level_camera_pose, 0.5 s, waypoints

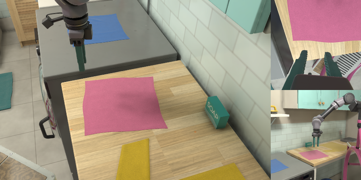R -162 521 684, 0 100 -1, 4 -1 -100, 33. Camera 1514, 1 68 73, 100 -2 0
R459630421500600499504499400033

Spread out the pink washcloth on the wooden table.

R457635427500600500510500400033
